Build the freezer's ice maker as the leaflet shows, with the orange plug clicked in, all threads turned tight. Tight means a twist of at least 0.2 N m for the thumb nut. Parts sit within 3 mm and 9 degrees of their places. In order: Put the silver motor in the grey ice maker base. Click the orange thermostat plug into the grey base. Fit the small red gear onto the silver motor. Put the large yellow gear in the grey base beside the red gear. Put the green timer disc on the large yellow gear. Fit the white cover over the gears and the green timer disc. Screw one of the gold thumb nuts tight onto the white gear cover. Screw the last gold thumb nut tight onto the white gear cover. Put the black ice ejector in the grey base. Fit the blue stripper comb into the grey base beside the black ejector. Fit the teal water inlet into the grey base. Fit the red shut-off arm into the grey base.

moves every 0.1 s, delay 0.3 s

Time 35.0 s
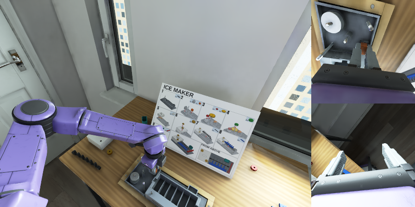C539 R646606241535593512531500405094e603575157 L493656328500600500555500584015e414574323

hold
hold
L500509500
L500505500
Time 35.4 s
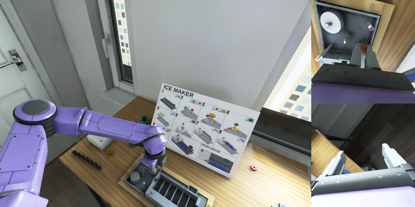C539 R646606241535593512531500405094e603575158 L494656328500600501555500584015e415574323

L500501500
L500498500
L500497500
hold
hold
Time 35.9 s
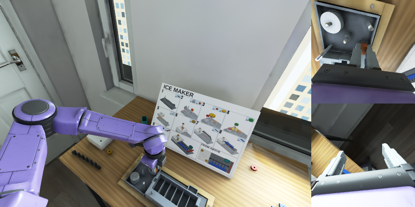C539 R646606241535593512531500405094e602575157 L493656328500600500555500584015e414573322

hold
L500497500500500500510
L500497500500500500506
hold
hold
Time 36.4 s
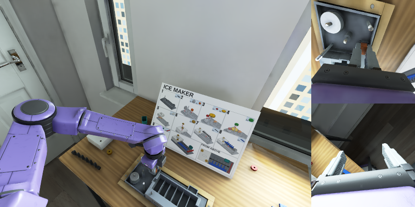C539 R646606241535593512531500405094e602575157 L493656327500600500555500584023e414573322

R496500507500498500500 L499492500
R490500520500493500500 L499478500
R481500537500488500500 L490463504501501501500
R474500551500483500500 L475456510502503502500e473482486
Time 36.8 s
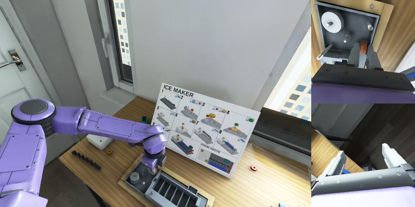C539 R646606241535593512531500405094e603575157 L493655327500600500555500584021e414573322

R468501560500480500500 L457457519504505503500
R463500564500478500500 L444463524505507503500
R458500563500477500500 L436468526506508504500
R454500561500476500500 L432473525506509505500
